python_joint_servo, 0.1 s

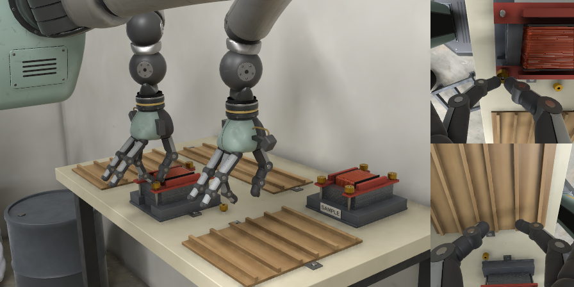R joints 107 62 -124 135 -70 -8 -21, 361 -284 101, 1 1 -100, -100 -1 -1, 34, tips 0 -27 145, 23 102 129, 0 25 146, -23 101 131. L joints 108 -10 -117 121 -55 1 33, 290 -58 90, 0 0 -100, 100 -7 0, 3, tips 0 11 145, 23 -103 129, 0 -9 147, -23 -102 129. Torso joints 811. Base. Camera -221 -1081 470, 53 81 -27, 83 -55 -3
right.servo_j([1.869, 1.077, -2.167, 2.353, -1.225, -0.139, -0.368])
right.gripper.move(0.034)
right.move_thumb(0.000, -0.027, 0.145)
right.move_index(0.023, 0.102, 0.129)
right.move_middle(0.000, 0.025, 0.146)
right.move_ring(-0.023, 0.101, 0.131)
left.servo_j([1.888, -0.170, -2.049, 2.110, -0.962, 0.010, 0.569])
left.gripper.move(0.003)
left.move_thumb(0.000, 0.011, 0.145)
left.move_index(0.023, -0.103, 0.129)
left.move_middle(0.000, -0.009, 0.147)
left.move_ring(-0.023, -0.102, 0.129)
torso.move(0.811)
base.move(0.000, 0.000, 0.000)

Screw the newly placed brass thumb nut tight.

right.servo_j([1.869, 1.077, -2.167, 2.351, -1.225, -0.138, -0.369])
right.move_thumb(0.000, -0.026, 0.145)
right.move_ring(-0.023, 0.103, 0.128)
left.servo_j([1.930, -0.198, -2.105, 2.111, -0.880, 0.014, 0.064])
left.gripper.move(0.012)
left.move_thumb(0.000, 0.012, 0.145)
left.move_middle(0.000, -0.018, 0.150)
